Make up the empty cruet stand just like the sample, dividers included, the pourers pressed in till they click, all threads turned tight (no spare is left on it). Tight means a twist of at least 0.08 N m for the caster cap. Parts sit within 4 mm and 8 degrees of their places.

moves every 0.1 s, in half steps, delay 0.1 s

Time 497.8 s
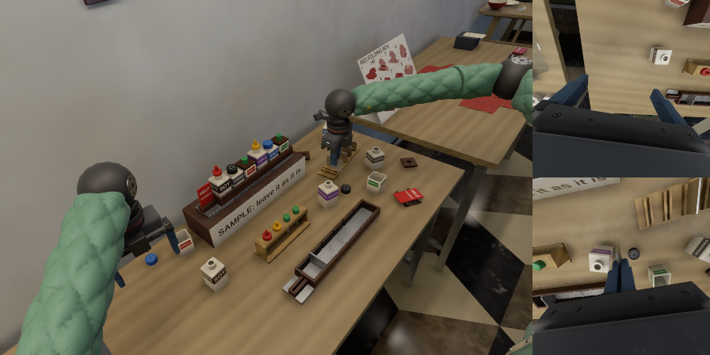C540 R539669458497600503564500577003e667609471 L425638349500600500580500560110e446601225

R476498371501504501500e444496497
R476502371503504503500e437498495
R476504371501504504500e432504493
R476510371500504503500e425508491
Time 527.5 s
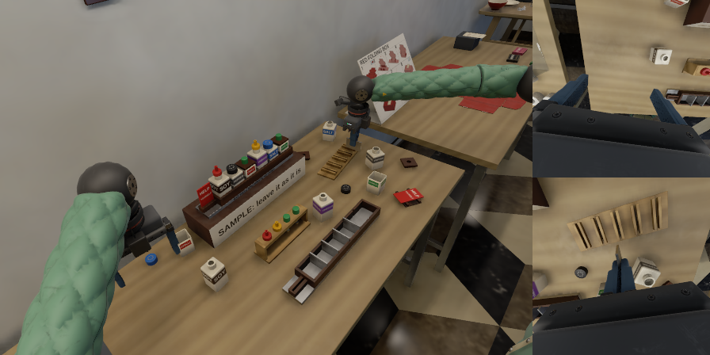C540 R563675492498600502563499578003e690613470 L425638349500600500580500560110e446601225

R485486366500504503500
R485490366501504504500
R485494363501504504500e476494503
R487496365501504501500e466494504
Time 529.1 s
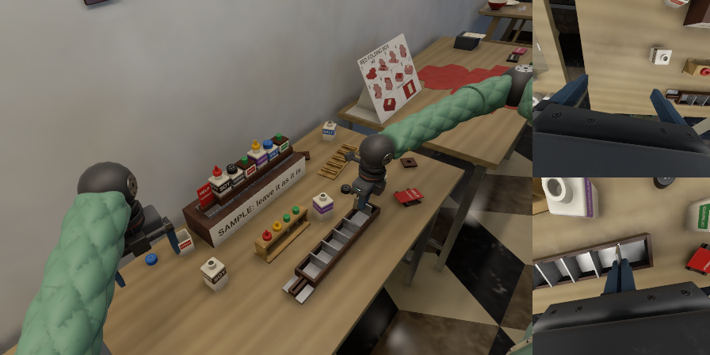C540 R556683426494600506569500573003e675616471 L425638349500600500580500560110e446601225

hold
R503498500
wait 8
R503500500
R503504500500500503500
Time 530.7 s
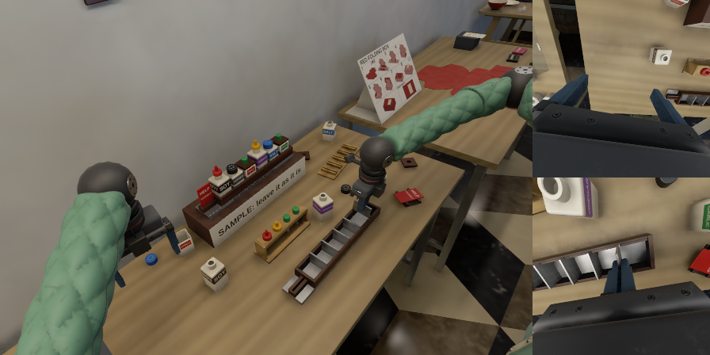C540 R556686425493600506569501573003e675618471 L425638349500600500580500560110e446601226

R506506498
R504506499
R501504501499500499500
R501506501496500496500
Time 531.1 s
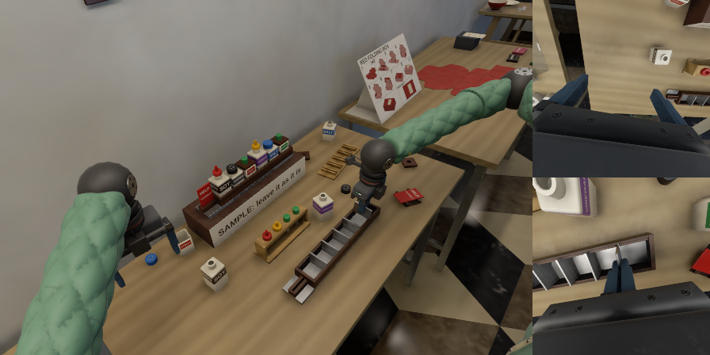C540 R556687425493600506569501573003e675619471 L425638349500600500580500560110e446601226

R500508500495500494500
R500508500495500494500
R501508501495500494500
R501508501496500496500e484504501
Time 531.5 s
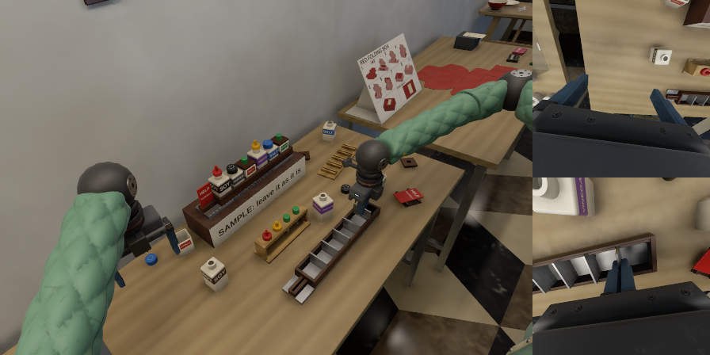C540 R556690426498600501569500573003e673620471 L425639349500600500580500560110e446601226

R500510500497500497500e484502501
R501510499
R501508499
R503510500
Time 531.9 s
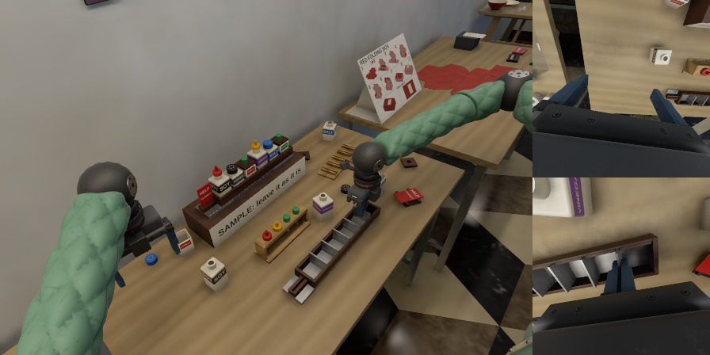C540 R555692426500600500569500573003e672620471 L425638349500600500580500560110e446601226

R503506500
R503502500500500500510
R501500499500500500508
hold
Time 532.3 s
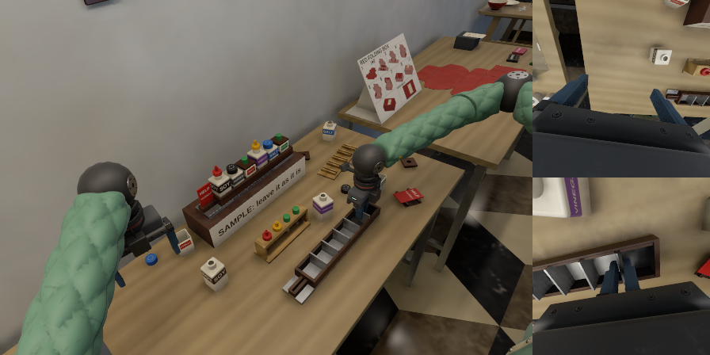C540 R555694426500600500569500573013e672621471 L425638349500600500580500560110e446601226

hold
hold
hold
hold
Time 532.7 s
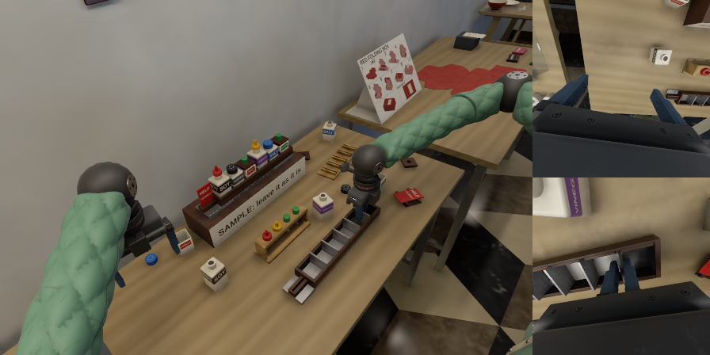C540 R555694426500600500569500573011e672621471 L425638349500600500580500560110e446601226

hold
R503480500
R503460500
R507448502499504499500
R514450504495512497540
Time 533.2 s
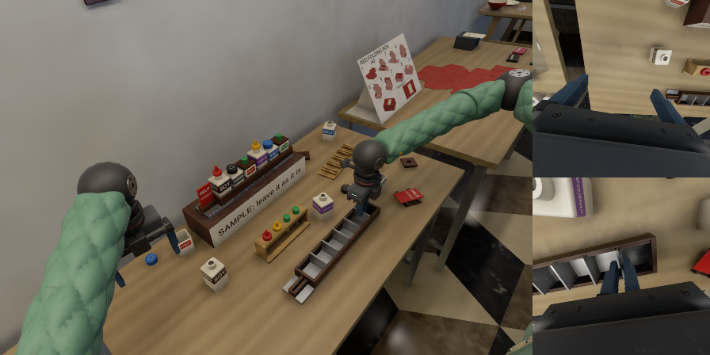C540 R556687426500600500570500572011e673618471 L425639349500600500580500560110e446601226

R533456510488532492540
R552466516481554488540
R565476522474572486536e565504495
R572482524468582485500e587512492
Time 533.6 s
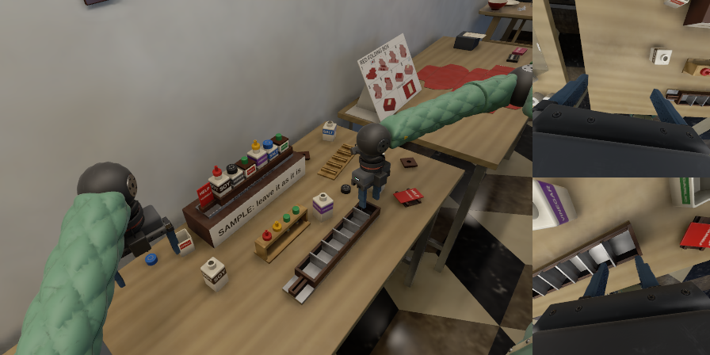C540 R565680429505599486591501542062e684617470 L425639349500600500580500560110e446601226

R571488525464582489500e601520487
R568494525462584496500e617526478
R566498527463584504500e629530468
R563500529464584508500e634526458
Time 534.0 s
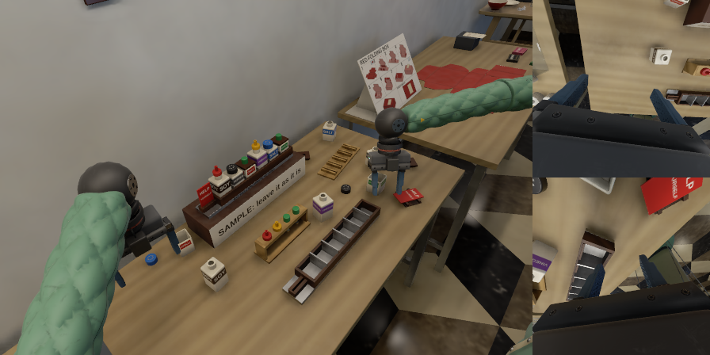C540 R579679435492591460598501482062e710621466 L425639349500600500580500560110e446601225

R562502531465584512500
R560506535468584518500
R560512537472584525500
R557516537476580527500
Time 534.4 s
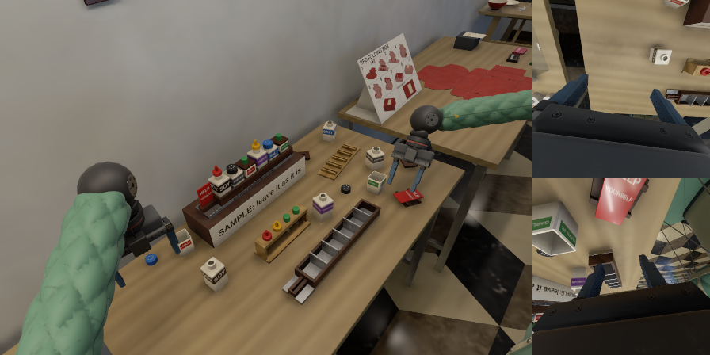C540 R593681443449575458564501423062e742625452 L425638349500600500580500560110e446601225

R552522537481572527500
R543528534487562525500
R530534524493544517500
R518536514497526511500
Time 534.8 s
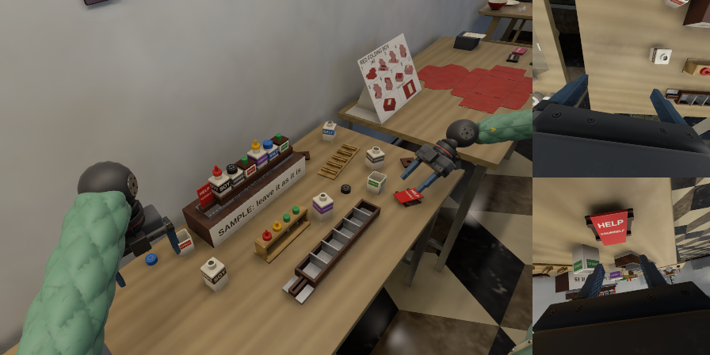C540 R600686449427563476531500405062e762626437 L426638349500600500580500560110e446601226

R508532506500512506500
R504526502
R501516499500500500500
R500508497
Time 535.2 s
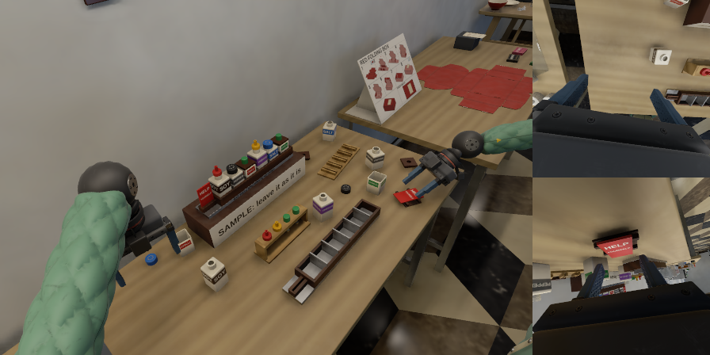C540 R602693450424561480526500403062e763627436 L425638350500600500580500560110e446601226

R500502497
hold
R501498499
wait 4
R499498499
hold
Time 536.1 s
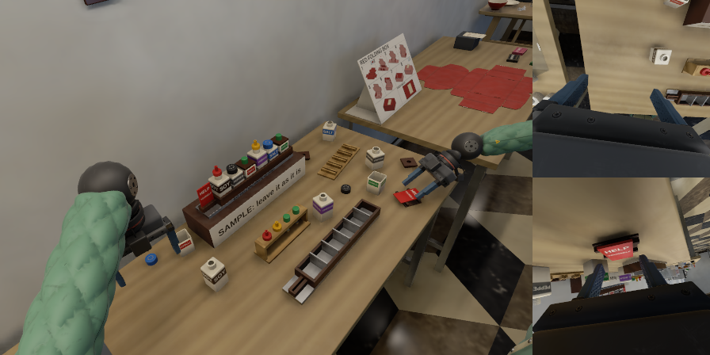C540 R602693450424561479526500403062e763627436 L425638349500600500580500560110e446601226

hold
hold
R500510497
R499522499500502500500
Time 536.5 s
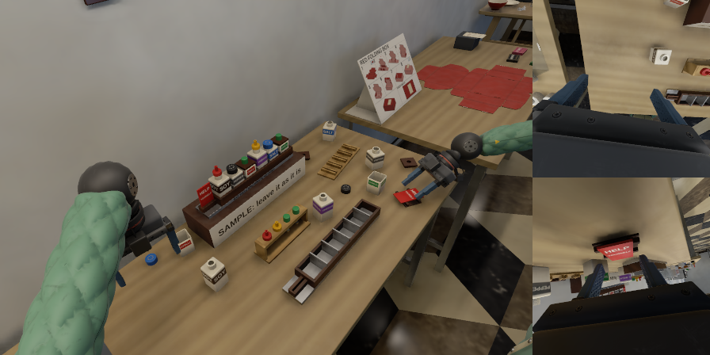C540 R601694450424561479526500403062e763627436 L425638349500600500580500560110e446601226

R499526499
R501518499500500500479e487500512
R501508499500500500500
hold
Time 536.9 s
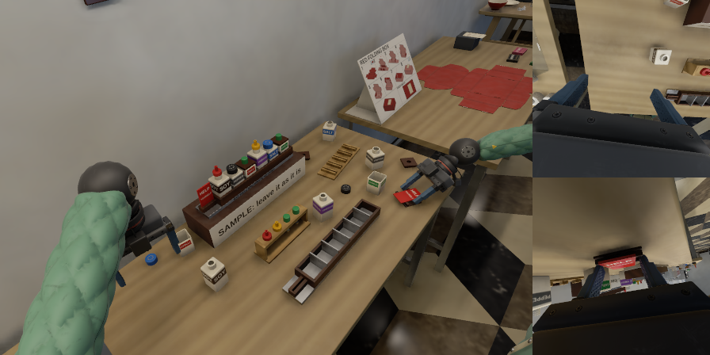C540 R601699450424561480525500403049e761628437 L425638350500600500580500560110e446601226

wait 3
R501498499500500500492
hold
hold
R500480497
R496460493500496497500
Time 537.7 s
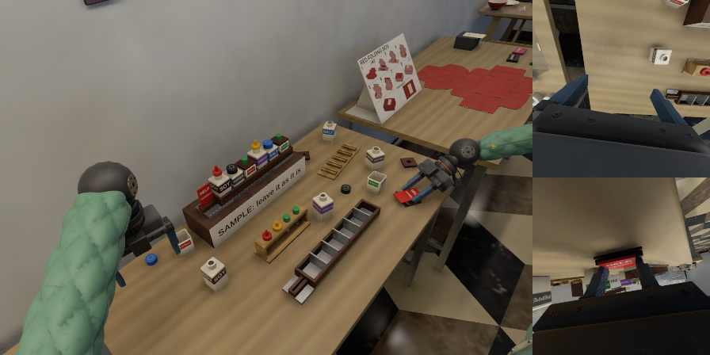C540 R601698450424561480525500403047e762627437 L425638349500600500580500560110e446601226

R479442476503486489500
R459434457507472481500
R444442440511462474500
R436454434514456471500
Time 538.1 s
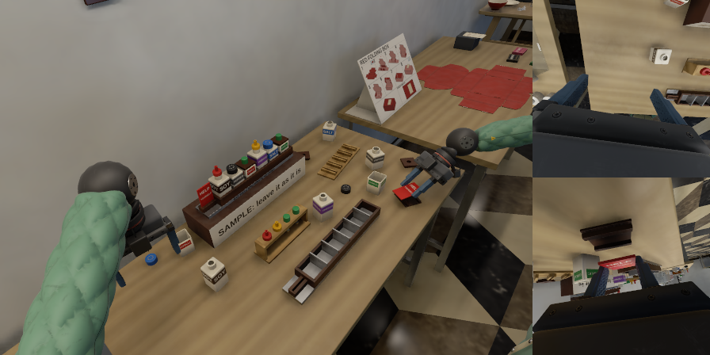C540 R595687444433569472538500408047e753626444 L426638349500600500580500561110e446601226

R431462428519452470500e362486588
R431466428522450470500e349476586
R428470428524450473500e332470580
R429476429526450475500
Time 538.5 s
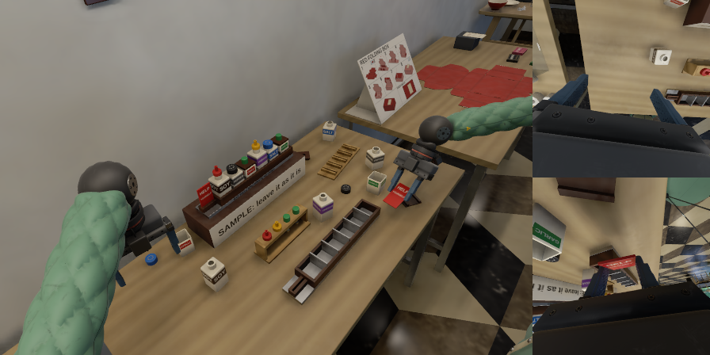C540 R581680429461585465568500426047e723621461 L425639350500600500580500560110e446601226

R427480431530450476500
R429480435532450479500
R426482435532450482500e316454530
R426484438533452486500e321452515
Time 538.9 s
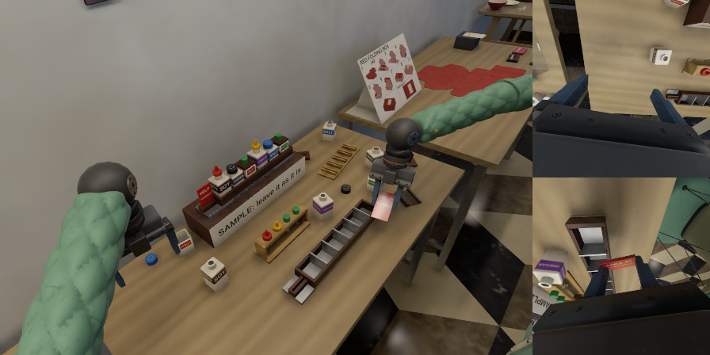C540 R563676413490597478592500460047e686613470 L425639349500600500580500560110e446601226

R426484438536452489500e321450501
R424484439536450492500e326452489
R420486440537450496500e333456478
R419488439537450499500e339456467
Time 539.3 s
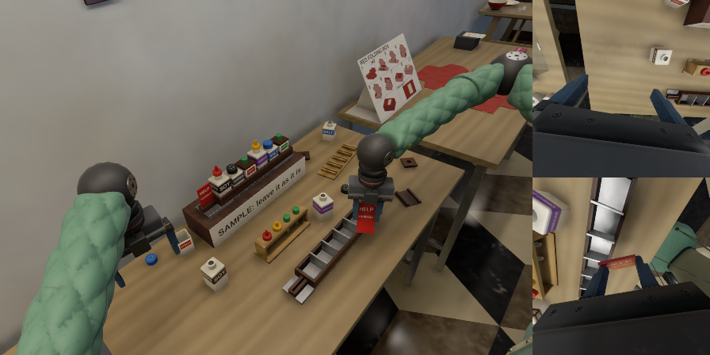C540 R548673402500600500600500491047e650601468 L425639349500600500580500560110e446601226

R419490439538450504500e351458459
R414488437538448506500e358460452
R412492437536450511500e370464447
R412492437535450515500
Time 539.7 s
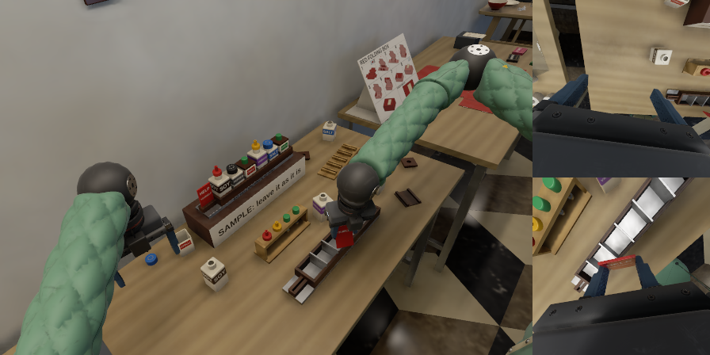C540 R530672389493596526596500527047e621592458 L425639349500600500580500560110e446601226

R413496435533450516500
R414498437530452519500
R423502443527456519500
R436508452522464518500
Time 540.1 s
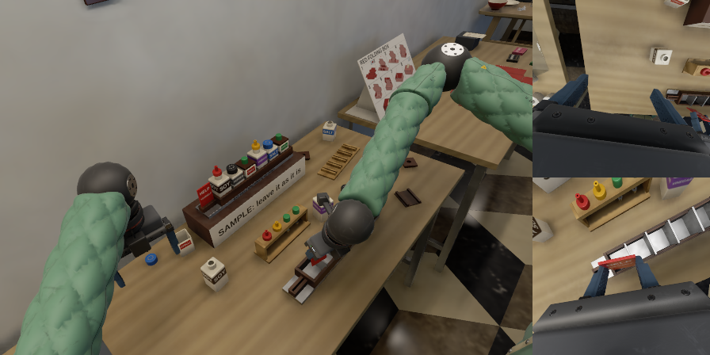C540 R511672375470586541581500559047e601587446 L425639349500600500580500560110e446601226

R455514465513474515500
R473520479508482509500
R488520489
R497520497
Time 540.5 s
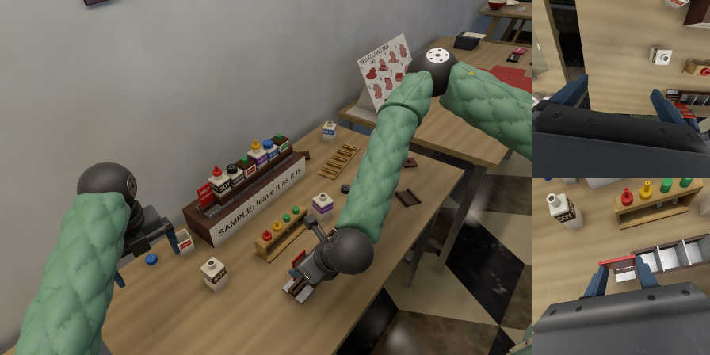C540 R502676369456579542569500572047e594588442 L425638349500600500580500560110e446601226

R503514500
R503508500500500503500
R503502500
R503502500500500500500
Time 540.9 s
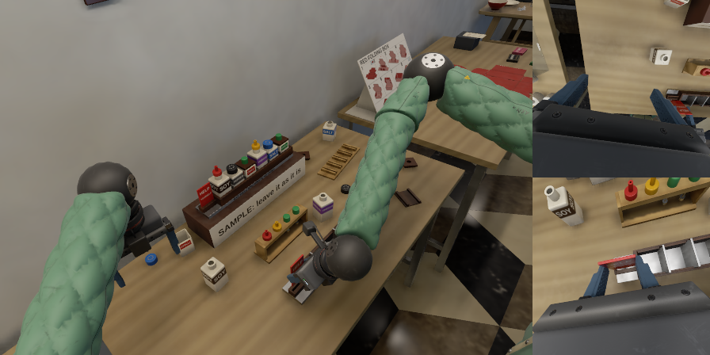C540 R502679369455579542569500573047e594590442 L425638349500600500580500560110e446601226

hold
hold
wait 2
R504496499
hold
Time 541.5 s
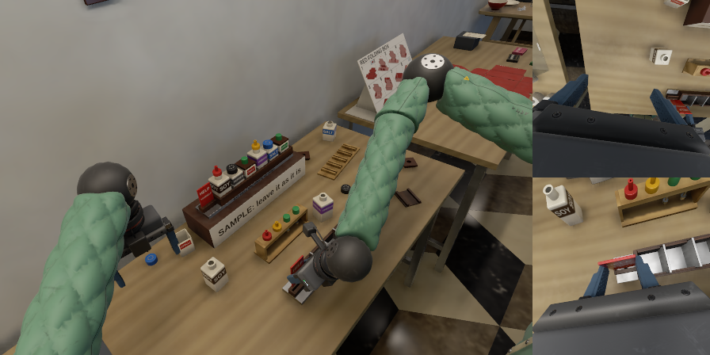C540 R502679369455579542569500573047e594590442 L425639349500600500580500560110e446601226

R504496499
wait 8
R503498500
R501502501
R501506501
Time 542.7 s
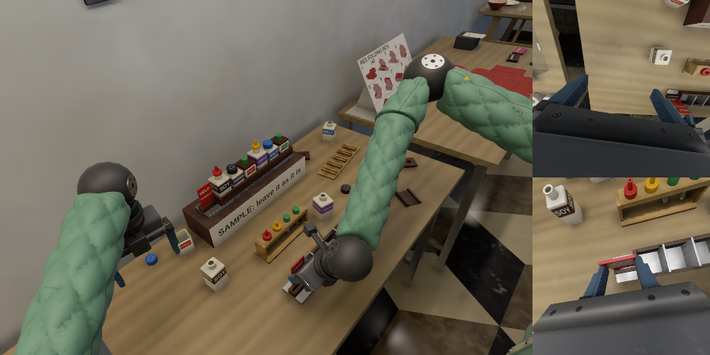C540 R502679369455579542569500573047e594590442 L425638349500600500580500560110e446601226

R501508501
R503508500
R503508500
R504508502
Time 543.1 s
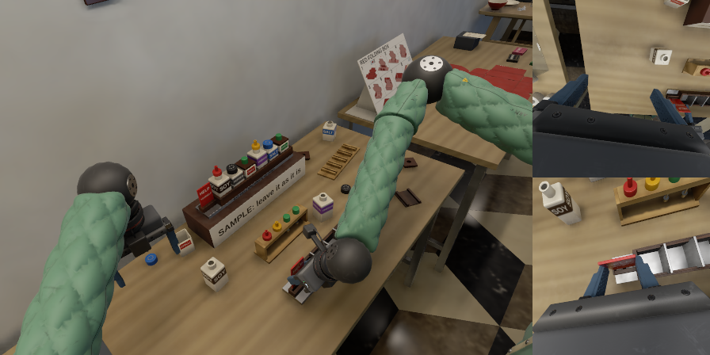C540 R502682369455579542569500573047e593592442 L425639349500600500580500560110e446601226

R504508502
R504508499
R504510499
R503508500
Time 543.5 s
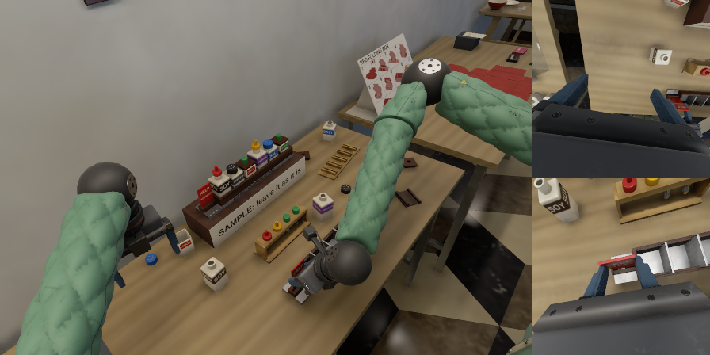C540 R502684369455579542569500573047e593593442 L425638349500600500580500560110e446601226

R501508499
R501508499
R501508499
R501506499
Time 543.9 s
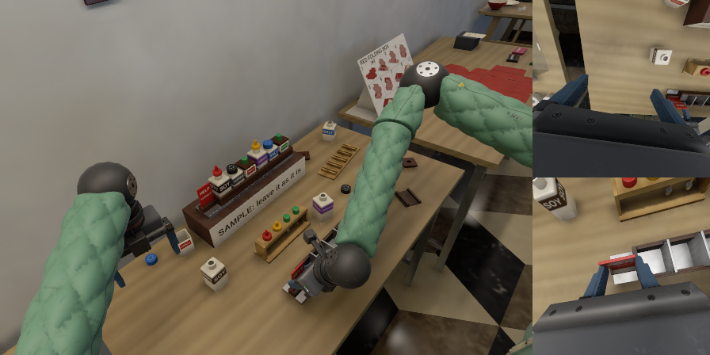C540 R502687369455579542569500573047e592595442 L425639349500600500580500560110e446601226

R501506499
R501506499
R503504500
R503502500500500500510
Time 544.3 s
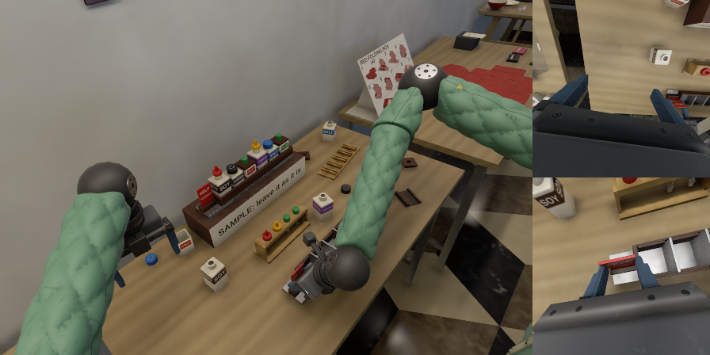C540 R502688369455579542569500573047e592596442 L425639349500600500580500560110e446601226

R503498500500500500508
hold
hold
hold
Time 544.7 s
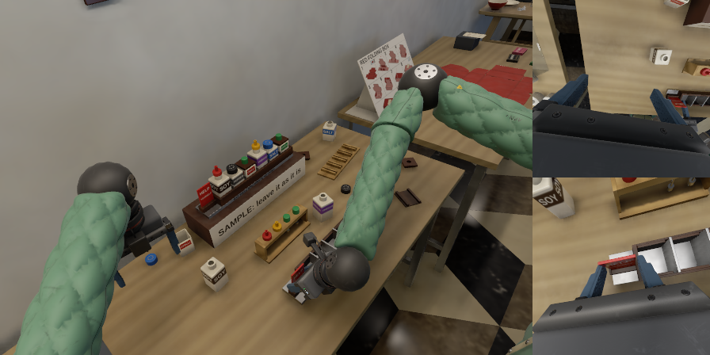C540 R502688369455579542569500573055e592596442 L425639349500600500580500560110e446601226

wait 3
R501480499
R501460499
R504440499
R506432500
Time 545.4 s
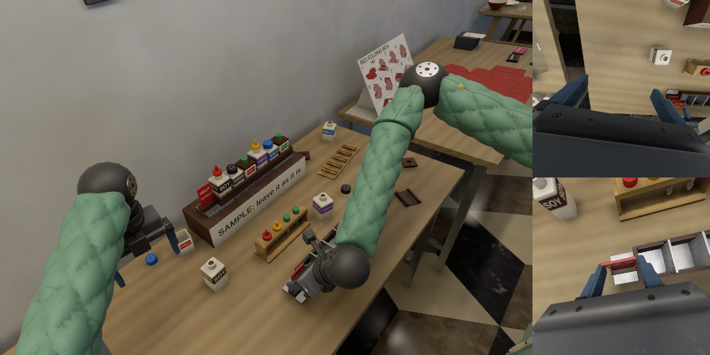C540 R502683369455579542569500573055e593592442 L425639349500600500580500560110e446601226

R507440505500502500500
R513450515499506499514
R533464537493518495500
R553470563491528492500
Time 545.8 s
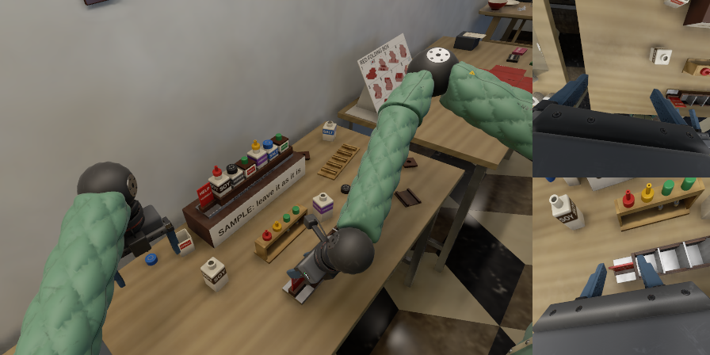C540 R504672371457580543571500570055e599586445 L425638349500600500580500560110e446601226

R568478582488536492500
R577486589486540491500e577506544
R581490591485542489500e587506546
R580492590484542491500e590510543
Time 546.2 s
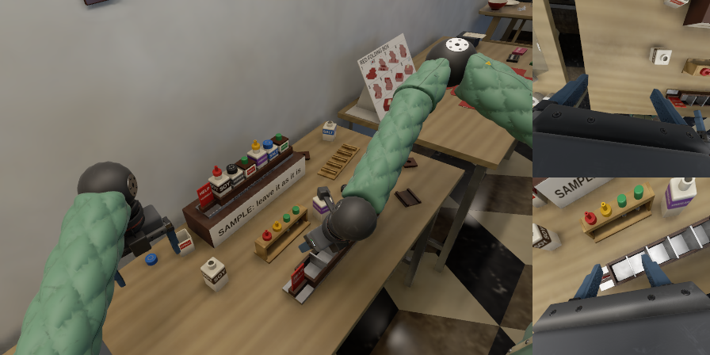C540 R518669389475586544587501549069e617585454 L425638350500600500580500560110e446601226

R577496589483542493500
R577496592482544495500
R578500591482542495500
R578500591483542496500
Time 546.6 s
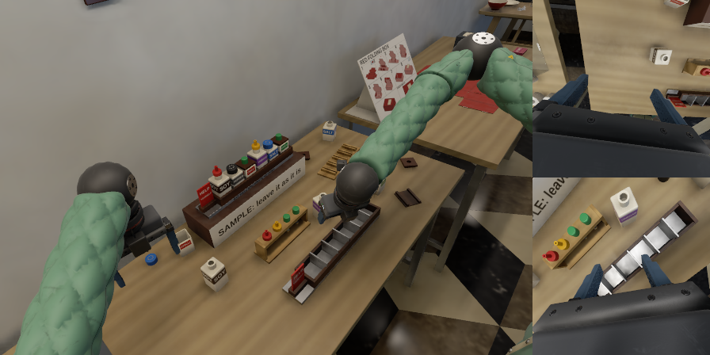C540 R534668408492592538598501520069e639589463 L425638349500600500580500560110e446601226

R577502589483542499500
R574504586482542500500e602528522
R574506586482542500500e604530517
R574506589483542502500e601530512
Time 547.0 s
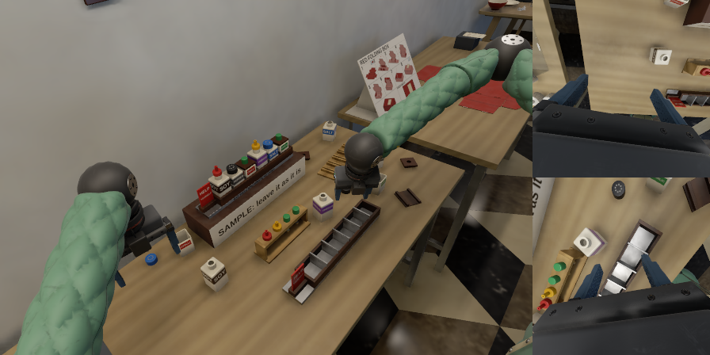C540 R551669429503597524599500486069e663594468 L425638349500600500580500560110e446601226

R574510589483542505500e606532508
R573510588484542506500
R573514588484542506500
R569518583485540508500
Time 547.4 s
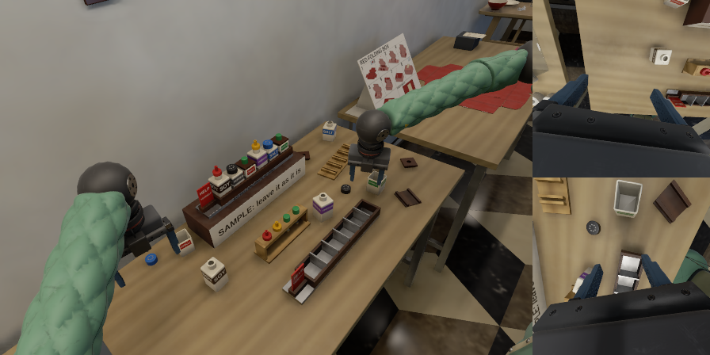C540 R564672446505599512592501460069e686601469 L425638349500600500580500560110e446601225

R563524577485536508500e578532492
R553526565488532508500
R537530547493522507500
R522532528496514504500
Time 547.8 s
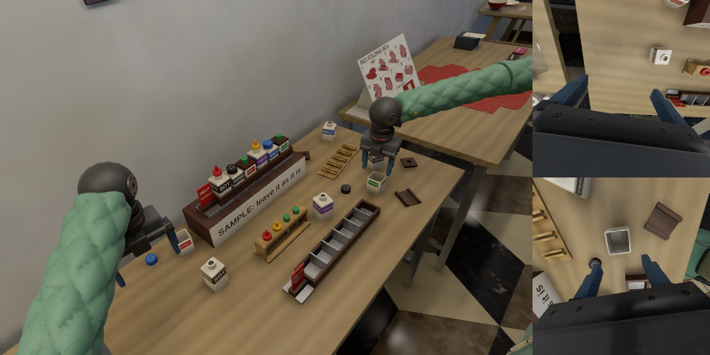C540 R576677461501600501578500438069e702607467 L425638349500600500580500560110e446601225

R512528513
R505522503
R501514499
R501508499
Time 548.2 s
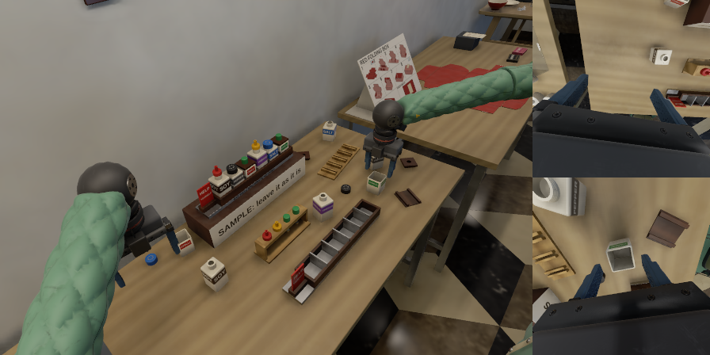C540 R578683464500600500576500435069e703609467 L425639349500600500580500560110e446601225

R501504499
hold
hold
hold
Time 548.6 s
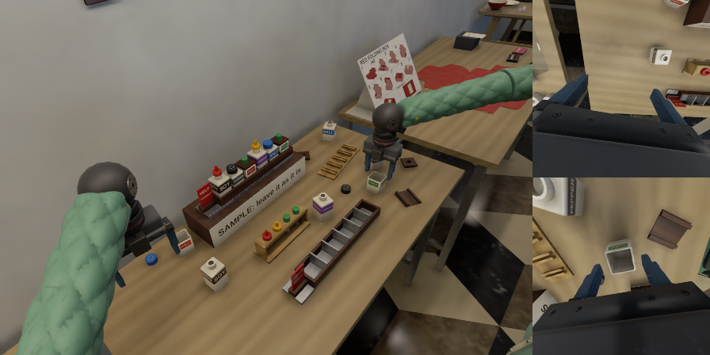C540 R578684464500600500576500435069e703610467 L425638349500600500580500560110e446601226

hold
hold
hold
R500498500
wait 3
R503516500
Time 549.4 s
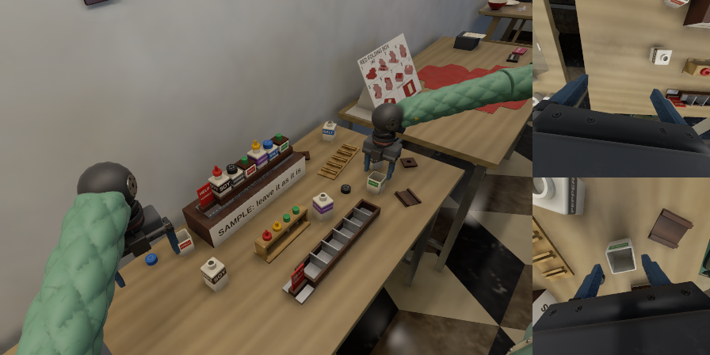C540 R577685464500600500576500435069e703610467 L425639349500600500580500560110e446601225

R503532500500502500500
R503534500
R503524500501500501473
R501512499501500501500
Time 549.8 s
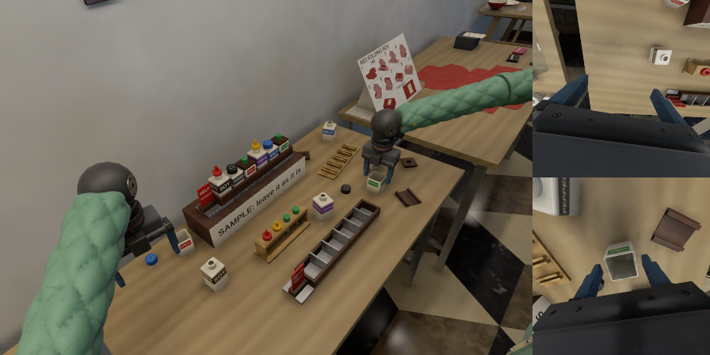C540 R578691464500600500576500434069e702613467 L425639349500600500580500560110e446601226

hold
hold
hold
hold
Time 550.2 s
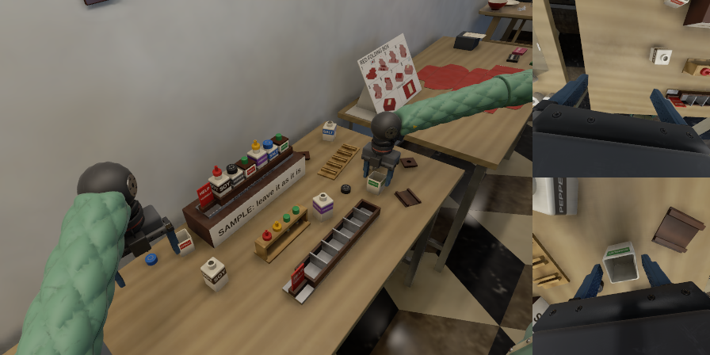C540 R577692464500600500575500434052e702613467 L425638349500600500580500560110e446601225

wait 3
R503498500500500500492
hold
hold
R504482499e486490502
R502464496
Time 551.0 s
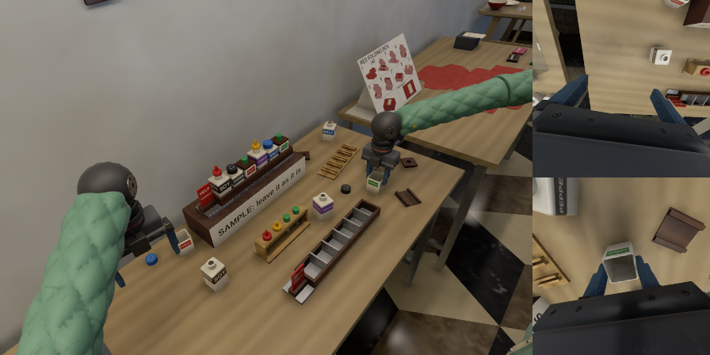C540 R578691464500600500575500434048e702612467 L425639349500600500580500560110e446601225

R494438484
R486424467500502500500
R471418443
R461430423499502501500e444466507
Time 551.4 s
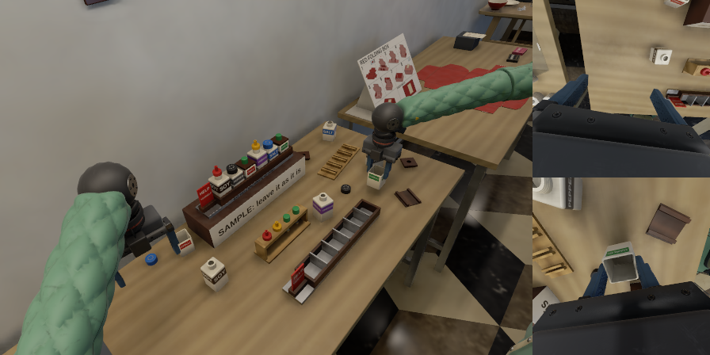C540 R575678459500600501575501434048e700606468 L425638349500600500580500560110e446601225

R454448410499504501500
R454462407
R457480413
R465498427497502500500
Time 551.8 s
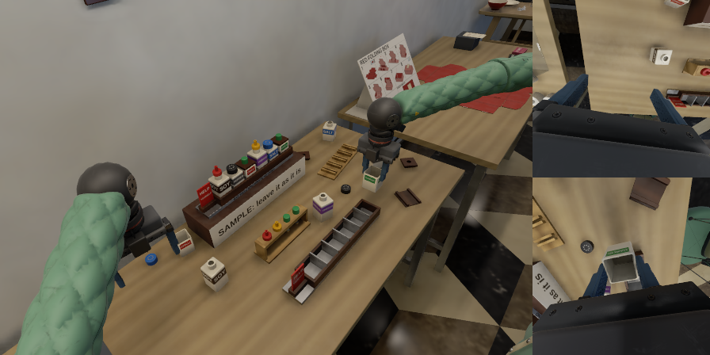C540 R564669439499600500574501432048e687601469 L425639349500600500580500560110e446601226

R475514448e446502505
R486524467500502500500
R495526483
R502522496
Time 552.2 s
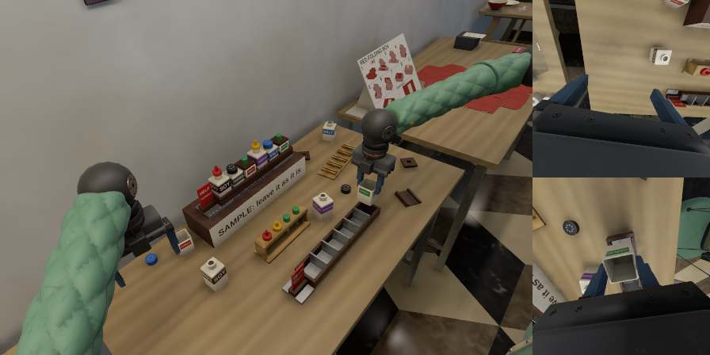C540 R560672431500600500573500431048e680602470 L425639349500600500580500560110e446601226

R503514500
R503508500
R503504500
hold
